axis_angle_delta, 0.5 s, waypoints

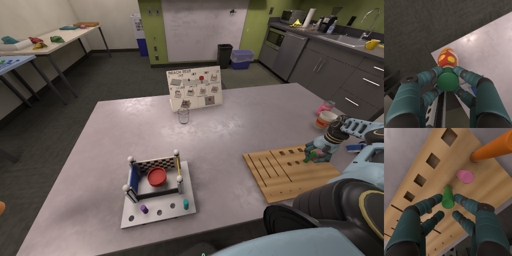R 215 -753 836, 1 1 -100, -91 -42 -1, 17, tips 19 -16 131, 19 17 131, -19 16 131, -19 -15 131. L 491 470 1147, 0 0 -100, 74 -67 0, 16, tips 19 16 130, 19 -16 130, -19 -13 130, -19 12 130. Base. Camera 127 -35 1426, 64 -31 -71, -43 -90 0

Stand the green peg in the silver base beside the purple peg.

right position: 0.0 0.0 0.5; gripper: 0.0; thumb: 0.0 1.1 -0.4; index: 0.0 -1.6 -0.6; middle: 0.0 -1.4 -0.6; ring: 0.0 1.5 -0.6
left position: 0.0 0.0 0.2; rotation: -1.00 0.09 -0.04 0.1; gripper: 0.0; thumb: -0.1 -2.5 -1.3; index: 0.7 3.6 -2.4; middle: 0.8 2.8 -1.7; ring: 0.8 -2.9 -1.8
base: 0.0 0.0 0.0
